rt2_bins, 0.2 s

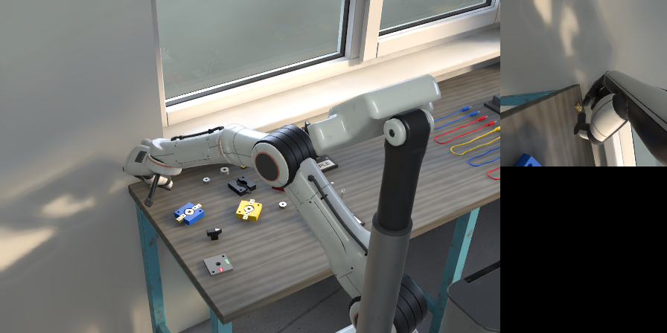R 866 146 25, 32 -47 -82, 86 51 5, 7, tips 25 46 155, 25 87 157, 8 61 105, -14 57 94, -31 56 85. Base. Camera -514 642 1128, 70 -41 -59, -50 -86 0

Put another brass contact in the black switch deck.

0 136 129 121 128 128 130 242 128 128 128 128 128 128 128 128 128 128 128 128 128 128 128 128 128 128
